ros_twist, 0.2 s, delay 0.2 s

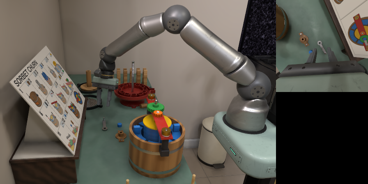R 601 -243 130, 13 25 -96, 92 -38 2, 36. Base. Camera 596 734 632, -14 -90 -41, -99 14 3

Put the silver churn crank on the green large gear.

twist: {linear: {x: 0.002, y: -0.006, z: -0.085}, angular: {x: -0.54, y: 0.16, z: 0.90}}
gripper: {position: 0.036}
cmd_vel: {linear: {x: 0.000, y: 0.000}, angular: {z: 0.00}}
